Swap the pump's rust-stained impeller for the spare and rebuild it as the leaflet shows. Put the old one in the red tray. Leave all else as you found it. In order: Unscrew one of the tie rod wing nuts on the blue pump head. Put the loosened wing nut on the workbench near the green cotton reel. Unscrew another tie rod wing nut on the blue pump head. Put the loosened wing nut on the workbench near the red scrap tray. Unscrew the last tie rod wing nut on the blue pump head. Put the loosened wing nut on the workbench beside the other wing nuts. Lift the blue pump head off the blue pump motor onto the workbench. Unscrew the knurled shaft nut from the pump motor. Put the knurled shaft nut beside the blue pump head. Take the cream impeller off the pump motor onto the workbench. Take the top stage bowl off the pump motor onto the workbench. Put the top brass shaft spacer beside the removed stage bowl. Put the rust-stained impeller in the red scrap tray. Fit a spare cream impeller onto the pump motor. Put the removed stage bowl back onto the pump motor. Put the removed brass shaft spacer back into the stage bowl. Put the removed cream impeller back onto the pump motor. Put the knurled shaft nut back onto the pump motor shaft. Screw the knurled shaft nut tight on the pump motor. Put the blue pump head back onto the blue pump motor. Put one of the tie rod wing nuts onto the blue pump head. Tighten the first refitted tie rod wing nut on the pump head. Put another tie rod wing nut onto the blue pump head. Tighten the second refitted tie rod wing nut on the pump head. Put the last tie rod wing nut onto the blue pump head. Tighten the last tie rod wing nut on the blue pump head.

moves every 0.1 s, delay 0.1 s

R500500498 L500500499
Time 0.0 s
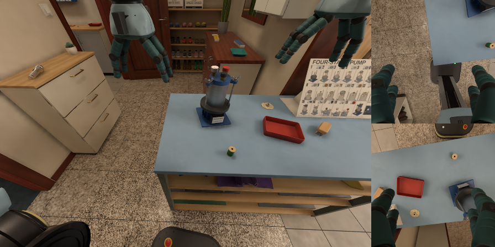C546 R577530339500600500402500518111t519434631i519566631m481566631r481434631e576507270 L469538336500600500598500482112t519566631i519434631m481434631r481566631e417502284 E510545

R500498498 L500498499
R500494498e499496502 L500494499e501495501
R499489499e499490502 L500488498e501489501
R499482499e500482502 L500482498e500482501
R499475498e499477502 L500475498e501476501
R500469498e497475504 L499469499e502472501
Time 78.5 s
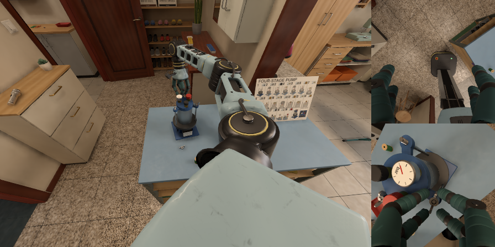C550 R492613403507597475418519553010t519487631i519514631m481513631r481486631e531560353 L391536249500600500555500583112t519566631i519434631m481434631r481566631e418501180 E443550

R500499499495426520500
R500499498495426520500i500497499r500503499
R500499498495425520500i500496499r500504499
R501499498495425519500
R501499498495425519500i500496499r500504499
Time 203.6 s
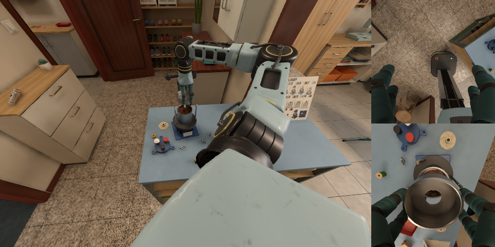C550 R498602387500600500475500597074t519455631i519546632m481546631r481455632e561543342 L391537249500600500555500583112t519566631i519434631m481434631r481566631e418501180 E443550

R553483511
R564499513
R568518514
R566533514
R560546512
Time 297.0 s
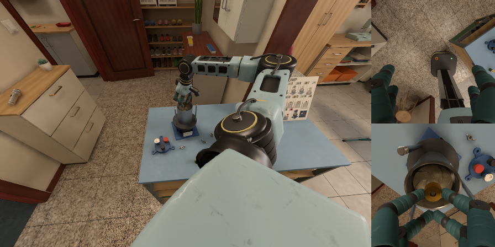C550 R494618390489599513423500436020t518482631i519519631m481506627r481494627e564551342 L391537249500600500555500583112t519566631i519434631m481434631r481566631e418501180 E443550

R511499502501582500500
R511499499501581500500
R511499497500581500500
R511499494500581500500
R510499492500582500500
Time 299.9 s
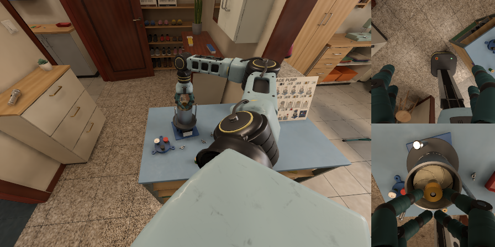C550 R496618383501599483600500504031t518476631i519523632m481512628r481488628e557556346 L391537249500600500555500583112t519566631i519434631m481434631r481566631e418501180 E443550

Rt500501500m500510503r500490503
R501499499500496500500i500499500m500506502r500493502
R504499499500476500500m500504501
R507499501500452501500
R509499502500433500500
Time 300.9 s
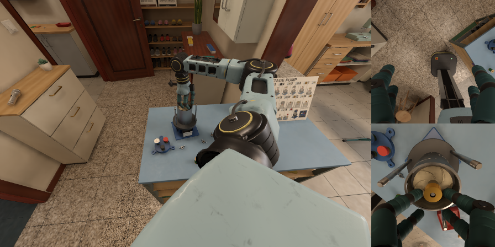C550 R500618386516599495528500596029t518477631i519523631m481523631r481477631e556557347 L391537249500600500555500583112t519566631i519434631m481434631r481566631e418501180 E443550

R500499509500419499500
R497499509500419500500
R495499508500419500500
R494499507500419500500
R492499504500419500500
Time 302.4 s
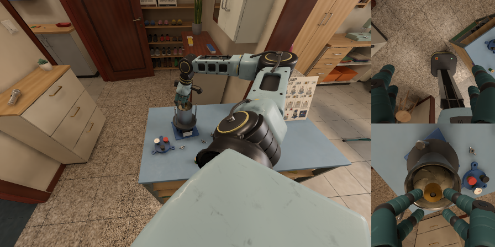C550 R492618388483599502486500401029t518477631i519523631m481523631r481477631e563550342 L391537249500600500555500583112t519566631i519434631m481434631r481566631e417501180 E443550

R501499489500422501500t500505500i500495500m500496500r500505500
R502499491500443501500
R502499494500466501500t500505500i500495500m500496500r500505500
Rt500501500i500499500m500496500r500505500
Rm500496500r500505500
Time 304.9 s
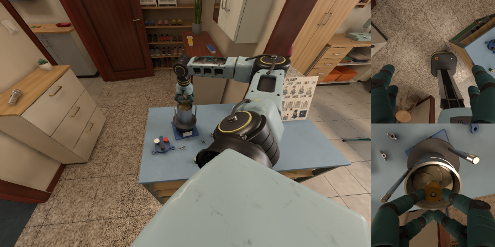C550 R498618391505599516404500529019t518483631i519518631m481506628r481495627e561552344 L391537249500600500555500583112t519566631i519434631m481434631r481566631e417501180 E443550

R508499491501581500500
R506499490501581499500
R504499489500581500500
R502499488500582500500
R500499488500582500500
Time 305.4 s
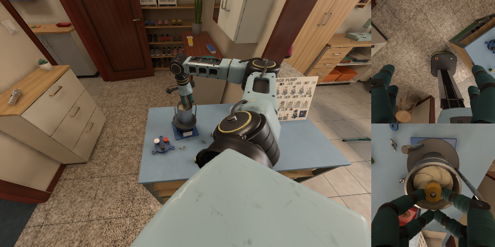C550 R500618388517599503482500598019t518483631i519518631m481506628r481495627e557556346 L391537249500600500555500583112t519566631i519434631m481434631r481566631e417501180 E443550

R497499488500582500500
R495499489500581500500
R493499491500581500500
R492499493500581500500
R491499494500578500500
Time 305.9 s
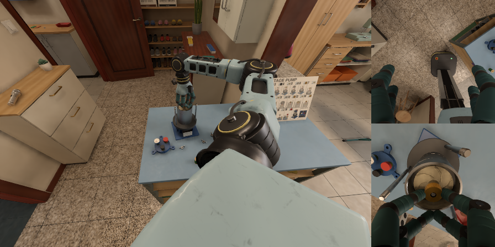C550 R499618384510599487579500561019t518483631i519518631m481506628r481495627e555557347 L391537250500600500555500583112t519566631i519434631m481434631r481566631e417501180 E443550

R493499496500557500500
R496499498499534500500
hold
hold
hold
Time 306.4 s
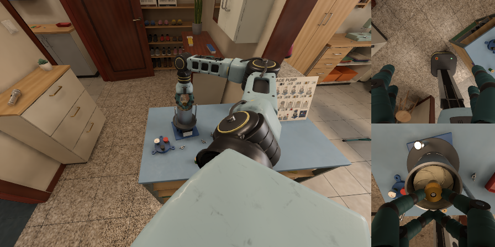C550 R496618383501598482600500504019t518483631i519518631m481506628r481495627e557556346 L391537249500600500555500583112t519566631i519434631m481434631r481566631e418501180 E443550

hold
Rt500512496i500482494m500492496r500508496
Rt500504499i500494498m500497499r500503499
Rt500499500i500501500m500501500r500499500
R501499498t500497500i500503500m500503500r500497500
Rt500495500i500505500m500505500r500495500
Rt500494500i500506500m500511502r500488502
Rt501497500i500502500m500511503r500487503
Rt501500500m500510503r500489503
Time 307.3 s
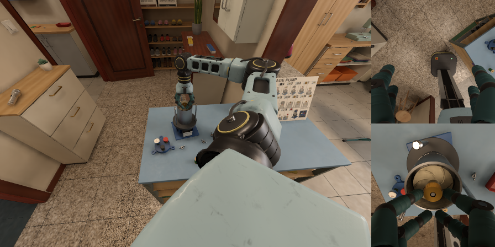C550 R496618383500598482600500504032t518476631i519524631m481514629r481487629e557556346 L391537249500600500555500583112t519566631i519434631m481434631r481566631e418501180 E443550

R501499499501496500500
R504499499501476500500r500496501
R507499500501452500500i500499500m500502500
R508499502500433500500
R509499504500424500500m500501500
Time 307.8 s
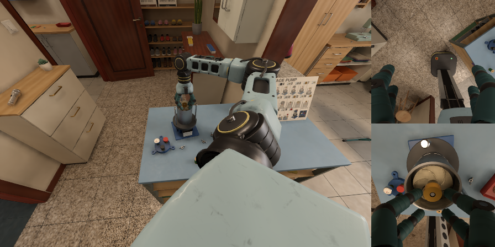C550 R498618383505599484595500532030t519477631i519524631m481522631r481478631e556557346 L391537249500600500555500583112t519566631i519434631m481434631r481566631e418501180 E443550

R507499506500420500500
R506499507500419500500
R504499508500419499500
R503499509500419499500
R500499509500419499500
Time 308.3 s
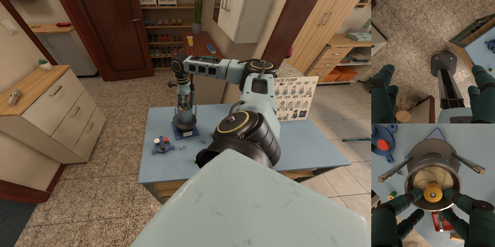C550 R500618386517599497517500599030t519477631i519523631m481523631r481477631e556557346 L391537249500600500555500583112t519566631i519434631m481434631r481566631e418501180 E443550

R498499509500419500500
R495499508500419500500
R493499507500419500500
R491499504500419500500
R491498503500419500500e511491494
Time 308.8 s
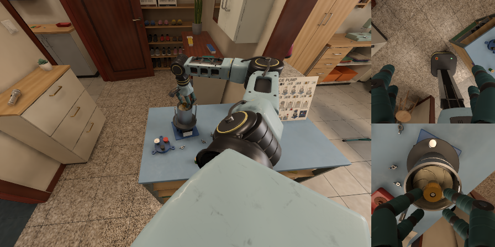C550 R499618390512599512427500569030t519477631i519523631m481523631r481477631e559554345 L391537249500600500555500583112t519566631i519434631m481434631r481566631e418501180 E443550

R490499500500418500500e511492494
R490499498500418500500e509494495
R490498496500419501500e508495495
R491499494500419501500
R492499492500419501500
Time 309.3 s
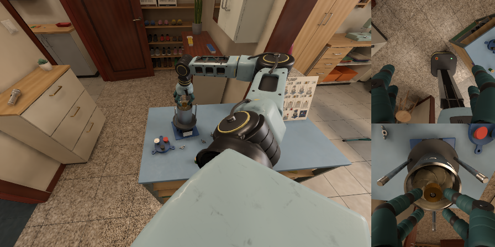C550 R494618391493599515410500457030t519477631i519523631m481523631r481477631e563550342 L391536249500600500555500583112t519566631i519434631m481434631r481566631e418501180 E443550

R494499490501419501500
R496499489501418501500
R498499488501419501500
R500499488500418500500
R502499489500423500500t500506500i500494500m500495500r500506500
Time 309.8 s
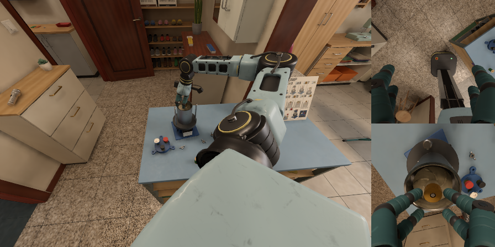C550 R492618387483599501497500400030t519477631i519523631m481523631r481477631e563551343 L391536249500600500555500583112t519566631i519434631m481434631r481566631e418501180 E443550

R502499491500443500500
R501499494500466501500t500506500i500494500m500495500r500506500
Rt500500499i500499500m500495500r500506500
Rt500504499i500494498m500496499r500504499
Rt500509497i500486495m500489496r500511496
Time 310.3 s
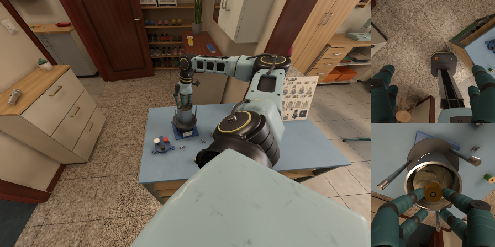C550 R493618385485598490555500416023t519481632i519520632m481517631r481484631e561552344 L391536249500600500555500583112t519566631i519434631m481434631r481566631e418501180 E443550

Rt500515495i500479492m500483493r500517492
Rt500516494i500478491m500483492r500517492
R501499499500504500500t500516494i500477490
R500499501500525500500
R499499504500548499500
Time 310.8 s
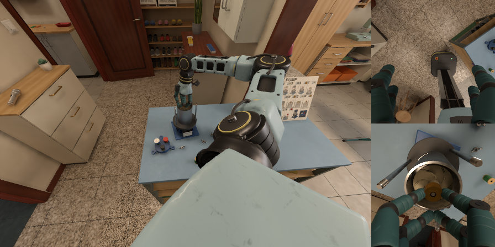C550 R492618385485598490554500416019t519483631i519518631m481506627r481495627e561552343 L391536249500600500555500583112t519566631i519434631m481434631r481566631e418501180 E443550

R499499507500567499500
R500498509500577500500
R503498509501580500500
R505498508501582500500
R507499507501582500500
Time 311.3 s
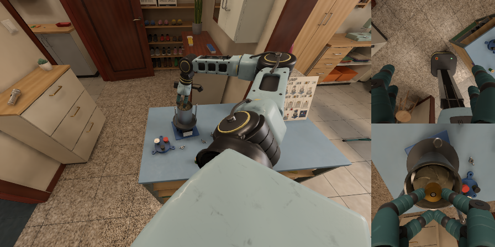C550 R492618388484599505468500405019t519483631i519518631m481506627r481495627e563549342 L391536249500600500555500583112t519566631i519434631m481434631r481566631e418501180 E443550

R508499506500582500500
R510499504500582500500
R511498502501581500500
R511498499501581500500
R511498497501581500500
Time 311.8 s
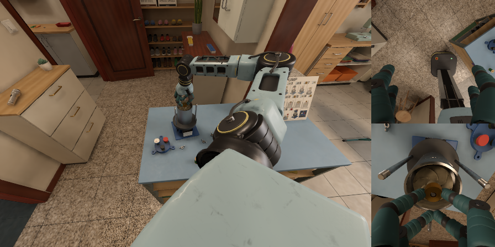C550 R495618391496599516403500475019t519483631i519518631m481506627r481495627e562550343 L391536249500600500555500583112t519566631i519434631m481434631r481566631e418501180 E443550

R511499494501582500500
R510499492500582500500
R508499491500582500500
R506499489500581499500
R504499488500581499500
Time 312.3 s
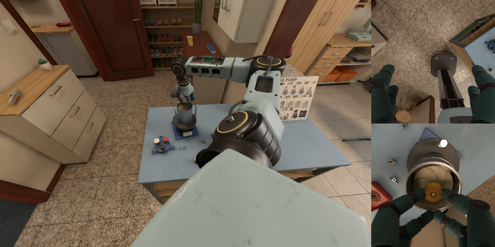C550 R500618390512599511433500575019t519483631i519518631m481506627r481495627e559554345 L391536249500600500555500583112t519566631i519434631m481434631r481566631e418501180 E443550

R502499488500581499500
R499498488500581500500
R497499488500582500500
R495499489500582500500
R493499490500582499500
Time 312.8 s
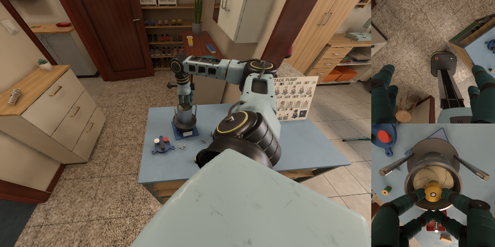C550 R500618385516599494536500593019t519483631i519518631m481506627r481495627e555558347 L391536249500600500555500583112t519566631i519434631m481434631r481566631e418501180 E443550

R492499492500581499500
R491498494500577499500
R493498496500557500500
R496498498500534500500
hold
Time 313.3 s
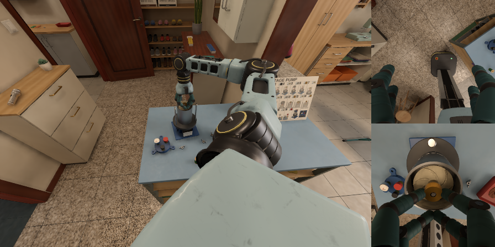C550 R497618382502598483599500512019t519483631i519518631m481506627r481495627e557556346 L391536249500600500555500583112t519566631i519434631m481434631r481566631e418501180 E443550

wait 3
Rt500511496i500482493m500493496r500507496
Rt500504499i500494498m500497499r500503499
Rt500499500i500501500m500501500r500499500
Rt500497500i500503500m500503500r500497500
Rt500495500i500505500m500505500r500495500
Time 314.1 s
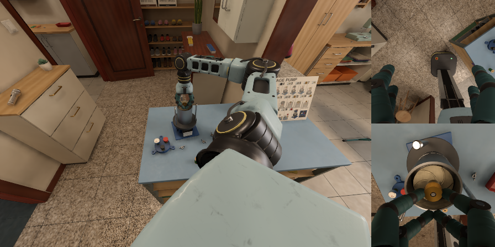C550 R496618383501598482600500504022t519481631i519520631m481508628r481493628e557556346 L391536249500600500555500583112t519566631i519434631m481434631r481566631e418501180 E443550

Rt500494500i500506500m500511502r500488502
Rt500497500i500502500m500511503r500488503
Rm500510503r500489503
R501500498500496500500t500501500
R504499499500475500500m500504501r500496501
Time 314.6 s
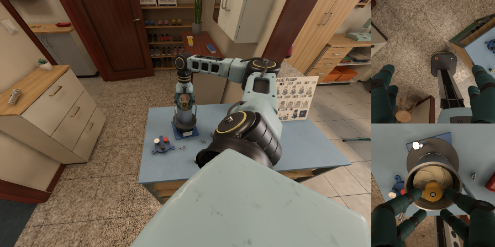C550 R496618383501598483600500505032t519476631i519524632m481521631r481479631e557556346 L391536249500600500555500583112t519566631i519434631m481434631r481566631e418501180 E443550

R507499500500452500500
R509499502500433500500
R509499504500424500500r500499500
R508499506500421500500
R507499507500419500500
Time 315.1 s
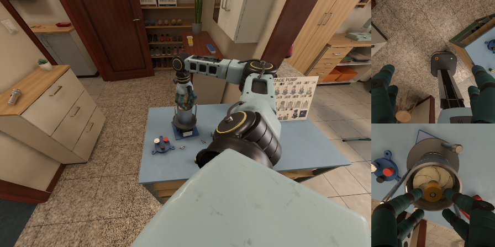C550 R500618384513599489566500575031t519477631i519524632m481523631r481477631e556558347 L391536249500600500555500583112t519566631i519434631m481434631r481566631e418501180 E443550

R504499508500419500500
R502499509500419500500
R500499509500419500500
R498499509500419500500
R495499508500419500500
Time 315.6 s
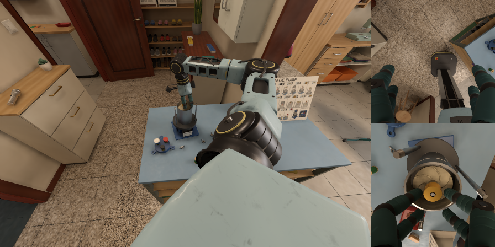C550 R500618389516599506463500593031t519477631i519524632m481523631r481477631e557556346 L391536249500600500555500583112t519566631i519434631m481434631r481566631e418501180 E443550

R493499507500419500500
R492499504500418500500
R491499502501418500500
R490499500501419500500
R490499498500419500500
